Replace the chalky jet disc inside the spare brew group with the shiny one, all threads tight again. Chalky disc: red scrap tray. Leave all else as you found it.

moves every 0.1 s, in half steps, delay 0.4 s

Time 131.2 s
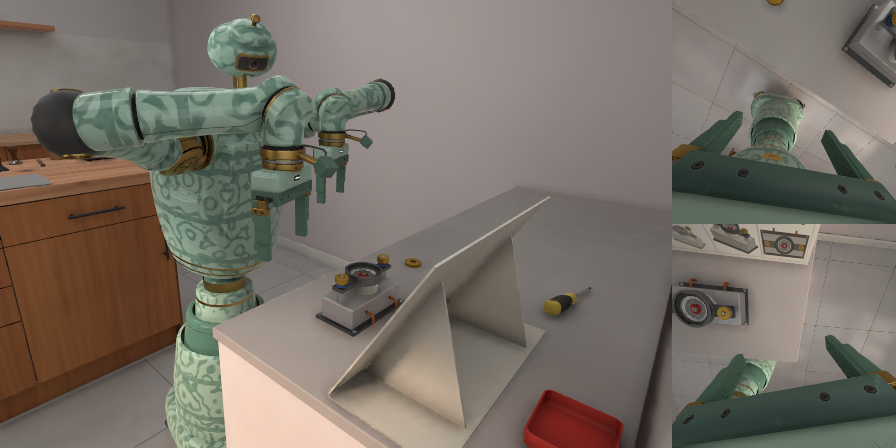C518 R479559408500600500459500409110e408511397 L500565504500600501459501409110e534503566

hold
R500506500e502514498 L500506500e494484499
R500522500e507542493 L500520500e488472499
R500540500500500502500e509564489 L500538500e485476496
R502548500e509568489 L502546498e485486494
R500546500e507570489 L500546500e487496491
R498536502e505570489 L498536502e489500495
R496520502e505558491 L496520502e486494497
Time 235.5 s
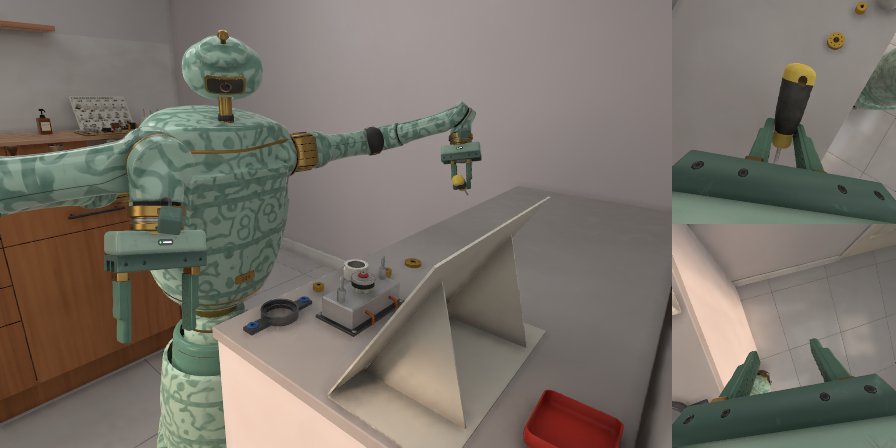C518 R447571362506592461428476435070e373533379 L594567542501591457411520542027e533540596

R632438548460450446500e526528497 L429476419484504502500
R620434566464444447500e516530498 L429478419486502501500
R601430580462440450500e506530499 L429478419486502499500
R582428590461436454500e502526502 L429476419484504500500
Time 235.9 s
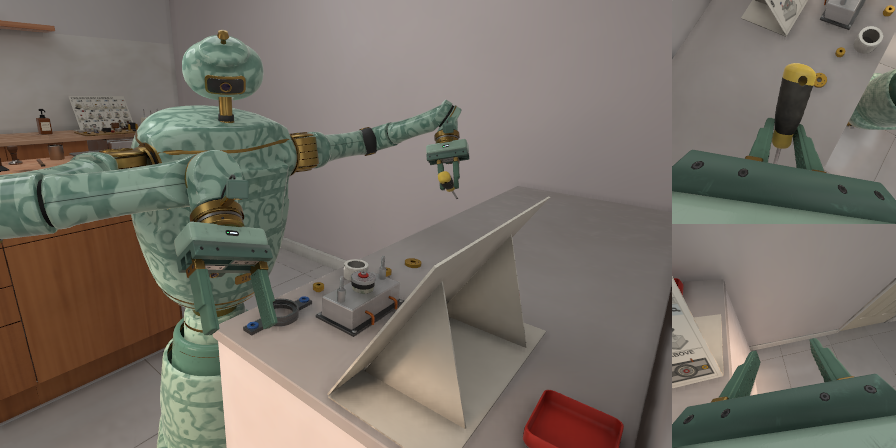C518 R476563357538561430429471436070e386538376 L579563525500585448412525541027e530541599

R562426596458434460500e492524501 L429476419484504500500
R545428598452436465500e490522501 L429478421484502500500
R529434600445438470500e492520501 L434478427486502499500
R517442603439440474500 L445480437488502499500
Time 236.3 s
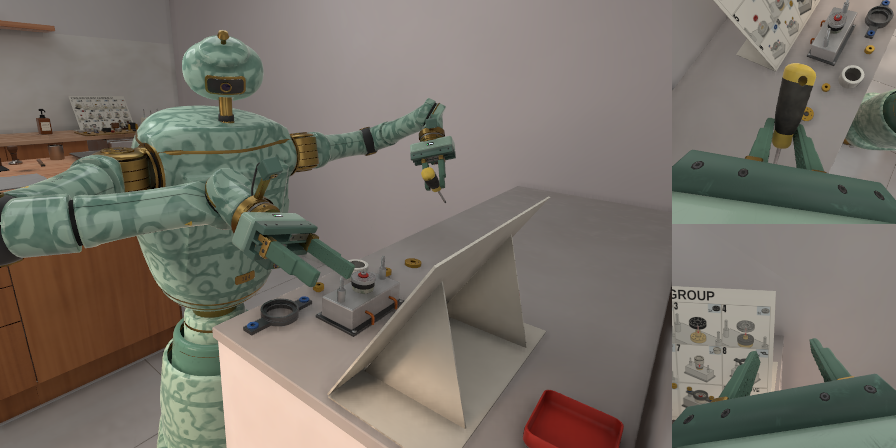C518 R501549369578521441446476419070e391543376 L565559508499580440413529539027e530541598

R511452605435444479500 L459486454490502499500
R509464606434448483500 L473492473
R511476607430450487500 L487494487496502500500
R513488605430452489500 L496496496
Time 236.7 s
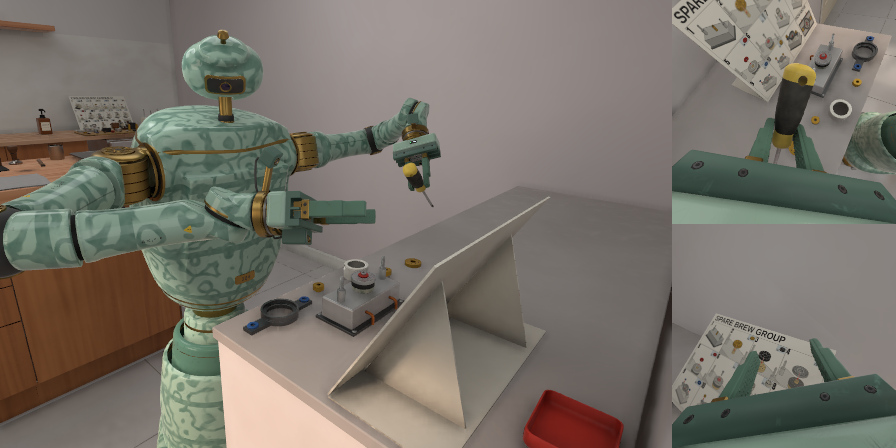C518 R512535389597485481476456413070e390547376 L550555492498573432413533538027e534539594

R517496607431452491500
R522500612429452493500
R528504616427454496500
R530510615428460500500
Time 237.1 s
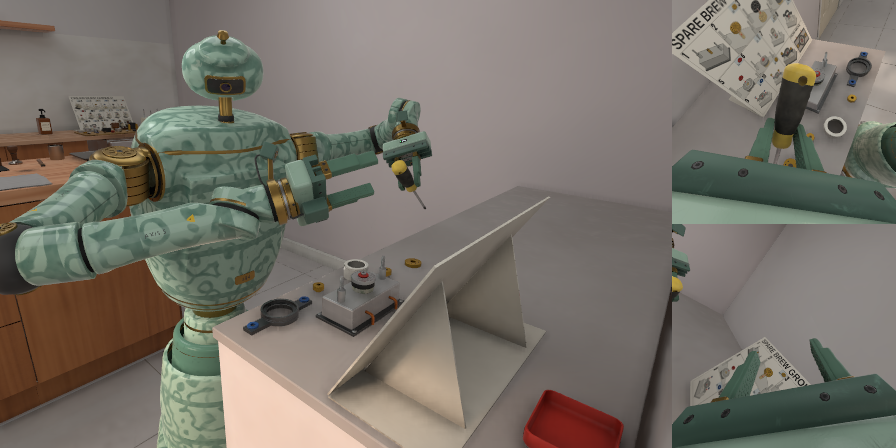C518 R514526411593475529498421439070e395554377 L544553485498570429414535537027e537538591

R532514615428464504500
R532514613426468506500
R531516603428474508500
R528516592433480509500
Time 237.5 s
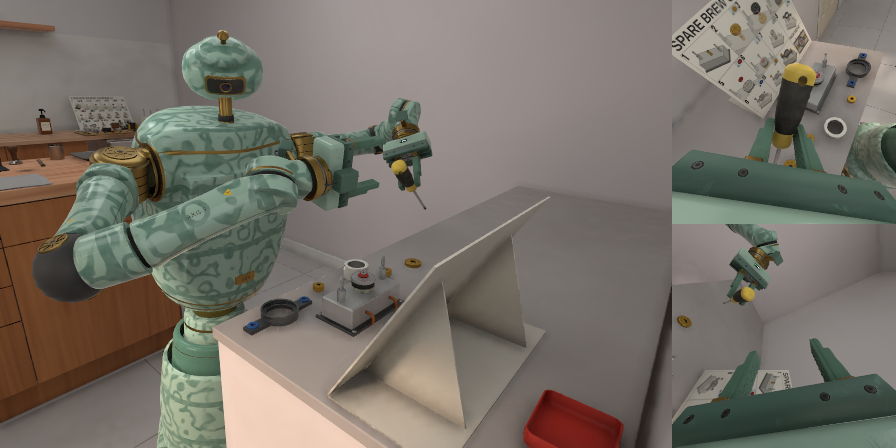C518 R519527434575497566506401488070e413555379 L544553484498570428414535537027e537538591

R522514572440488506500
R516512557450494503500
R510508537466498504500
R506504521478498502500
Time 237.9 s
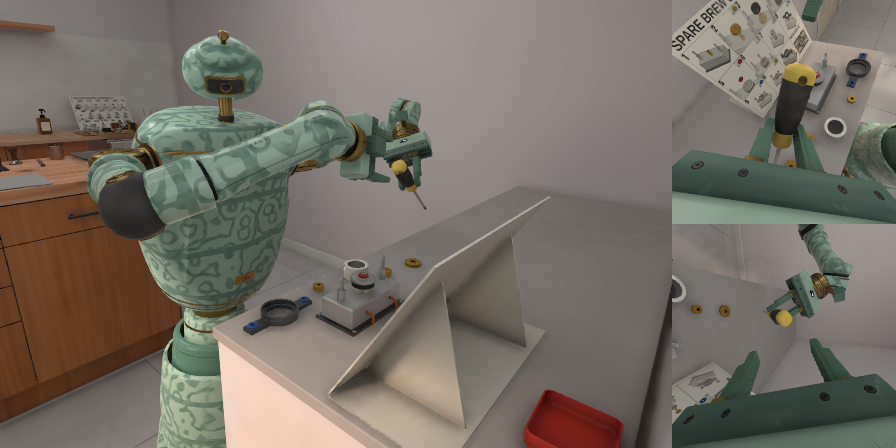C518 R527530458557537573505409542070e434533387 L544553484498570428414535537027e537538591

R503500508
hold
R498498500
hold
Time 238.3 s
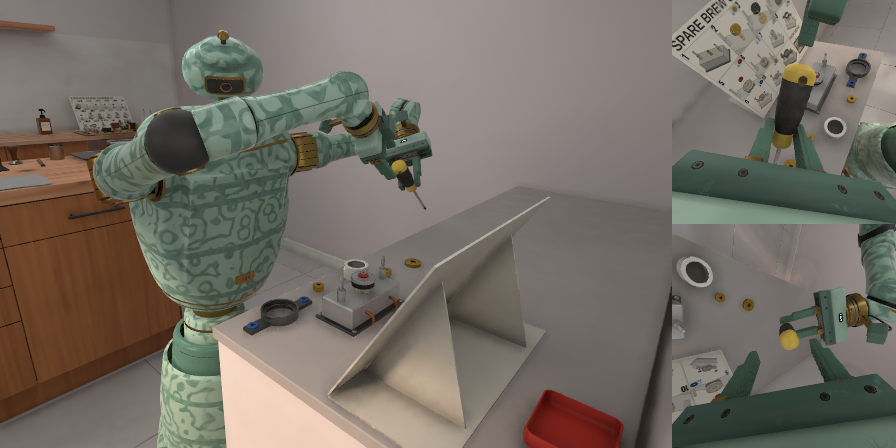C518 R531534471551563558505430572070e444516400 L544553485498570428414535537027e537538591

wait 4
R498498502
hold
hold
hold
R508504515498500500484
R519512528
R526522533498502500500
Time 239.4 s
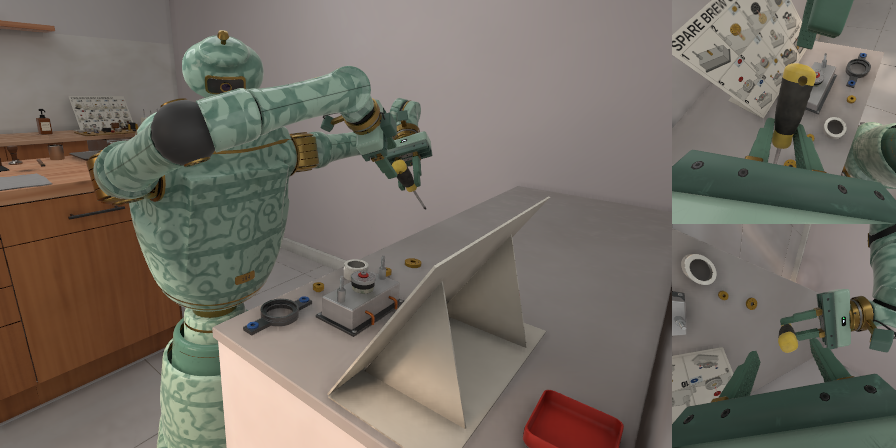C518 R531534472551566556505433574070e445514402 L544553485498570428414535537027e537538591

R525530531
R525534530498500500500
R523534530
R519528524500500500500
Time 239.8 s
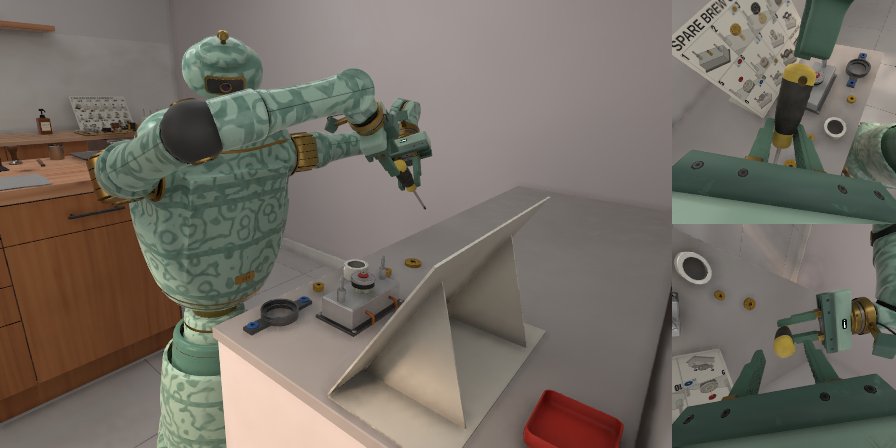C518 R534535476550567555505434575054e447514405 L544553485498570428414535537027e537538591

R514518517
R507508507
hold
hold
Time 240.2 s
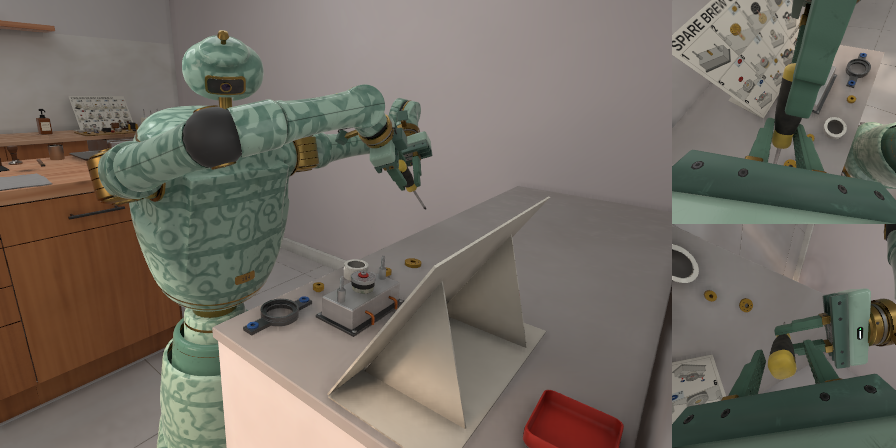C518 R539543482550567554505435576054e453516410 L544553485498570428414535537027e537538591

R498498500500500500460
R498498500500500500460
R498498500500500500460
R498498502500500500490
R498498502500500500490
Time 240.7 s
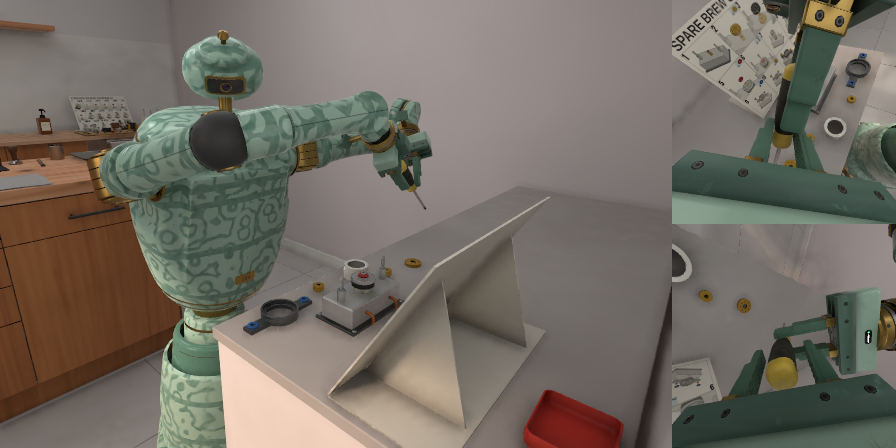C518 R541545483550567554505435576054e455518412 L544553485498570428414535537027e537538591

R498500502500500500490
hold
hold
hold
hold
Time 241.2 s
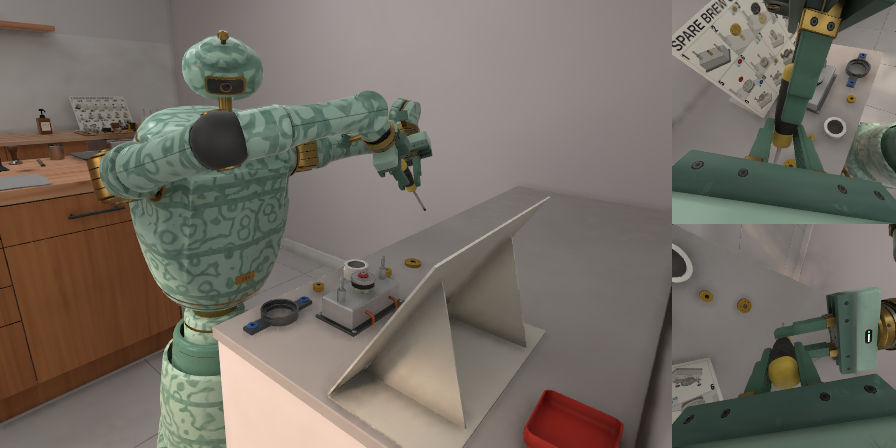C518 R541545483550567554506435576029e455518412 L544553485497570428414535537027e537538591

L500500498500498500531
hold
L498500500500500500500
hold
L499492508
L500478520
L500462538
